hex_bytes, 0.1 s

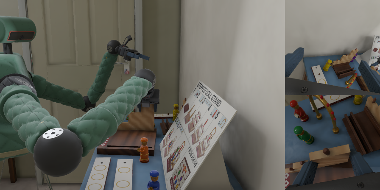R 21 340 1215, 7 75 66, 99 0 -10, 59. L -2 144 1602, 82 26 -51, -48 -15 -86, 110. Camera 468, 0 22 98, 100 1 0

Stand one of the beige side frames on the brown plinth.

7F580080880080080094F800800800800800800000
